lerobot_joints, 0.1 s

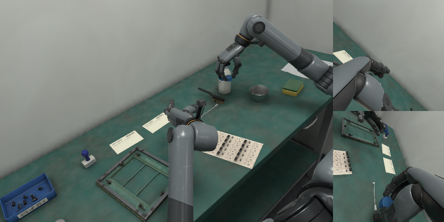R joints 57 51 -16 92 85 -94 -18, 625 -207 1065, -1 0 -100, 51 86 -1, 22, tips 17 28 123, 25 65 124, 6 68 125, -13 42 57. L joints 25 45 -7 126 -145 57 -68, 583 71 1091, 50 -84 -20, -84 -53 10, 96, tips 17 11 122, 29 -103 125, 6 -105 125, -18 -105 121. Torso joints 574. Camera 16 528 1607, 68 -44 -59, -62 -77 -14
{"right_j1.pos": 56.8, "right_j2.pos": 50.7, "right_j3.pos": -16.3, "right_j4.pos": 91.9, "right_j5.pos": 85.3, "right_j6.pos": -94.4, "right_j7.pos": -17.9, "right_grip.pos": 23, "right_thumb_x.pos": 17.1, "right_thumb_y.pos": 27.7, "right_thumb_z.pos": 123.2, "right_index_x.pos": 25.1, "right_index_y.pos": 64.8, "right_index_z.pos": 124.2, "right_middle_x.pos": 5.6, "right_middle_y.pos": 67.5, "right_middle_z.pos": 124.6, "right_ring_x.pos": -13.4, "right_ring_y.pos": 41.6, "right_ring_z.pos": 57.0, "left_j1.pos": 25.1, "left_j2.pos": 45.0, "left_j3.pos": -7.3, "left_j4.pos": 126.0, "left_j5.pos": -145.2, "left_j6.pos": 57.3, "left_j7.pos": -68.1, "left_grip.pos": 100, "left_thumb_x.pos": 16.9, "left_thumb_y.pos": 11.4, "left_thumb_z.pos": 122.3, "left_index_x.pos": 28.8, "left_index_y.pos": -103.1, "left_index_z.pos": 124.5, "left_middle_x.pos": 5.6, "left_middle_y.pos": -105.0, "left_middle_z.pos": 124.6, "left_ring_x.pos": -17.8, "left_ring_y.pos": -105.0, "left_ring_z.pos": 121.0, "t1.pos": 573.7}

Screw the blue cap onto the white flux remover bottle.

{"right_j1.pos": 65.2, "right_j2.pos": 49.7, "right_j3.pos": -17.9, "right_j4.pos": 78.5, "right_j5.pos": 85.3, "right_j6.pos": -96.9, "right_j7.pos": -24.6, "right_grip.pos": 7, "right_thumb_x.pos": 21.1, "right_thumb_y.pos": 62.7, "right_thumb_z.pos": 108.2, "right_index_x.pos": 24.1, "right_index_y.pos": 47.7, "right_index_z.pos": 118.2, "right_middle_x.pos": 5.6, "right_middle_y.pos": 47.5, "right_middle_z.pos": 115.6, "right_ring_x.pos": -13.3, "right_ring_y.pos": 41.6, "right_ring_z.pos": 56.8, "left_j1.pos": 32.3, "left_j2.pos": 39.9, "left_j3.pos": -15.6, "left_j4.pos": 121.0, "left_j5.pos": -151.7, "left_j6.pos": 58.4, "left_j7.pos": -67.3, "left_grip.pos": 100, "left_thumb_x.pos": 17.0, "left_thumb_y.pos": 11.5, "left_thumb_z.pos": 122.7, "left_index_x.pos": 28.9, "left_index_y.pos": -105.3, "left_index_z.pos": 124.1, "left_middle_x.pos": 5.6, "left_middle_y.pos": -104.9, "left_middle_z.pos": 124.6, "left_ring_x.pos": -18.0, "left_ring_y.pos": -105.0, "left_ring_z.pos": 121.0, "t1.pos": 573.7}
